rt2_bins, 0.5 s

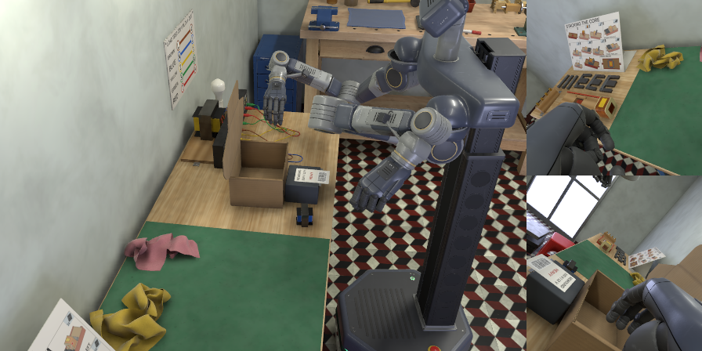R 493 -258 174, 3 41 -91, 8 91 41, 34, tips 15 22 125, 21 71 125, 4 71 126, -13 72 122, -28 74 110. L 303 421 323, 13 -17 -98, -79 -61 0, 10, tips 17 -29 107, 18 -65 108, 6 -44 74, -10 -40 66, -21 -39 60. Base. Camera 526 1391 1089, 1 -82 -57, -100 -1 -1

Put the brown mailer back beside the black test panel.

0 74 83 155 128 128 128 164 128 128 128 128 128 128 128 128 128 128 128 128 128 128 128 128 128 128 128 128 128 229 128 128 128 128 128 128 128 128 128 128 128 128 128 128 128 128 128 128
